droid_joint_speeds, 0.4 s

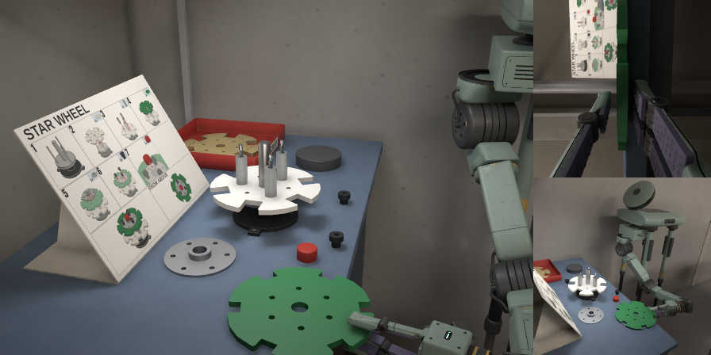R joints -110 46 28 64 -113 -98 -16, 411 563 865, 97 -26 -1, -1 0 -100, 25. Torso joints 608. Base. Camera 356 1204 1380, 27 -88 -39, -96 -29 -1

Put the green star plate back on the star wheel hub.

[0.02, -0.02, 0.00, 0.03, 0.01, 0.03, -0.01, 0.80, 0.000, 0.000, 0.000, 0.000]
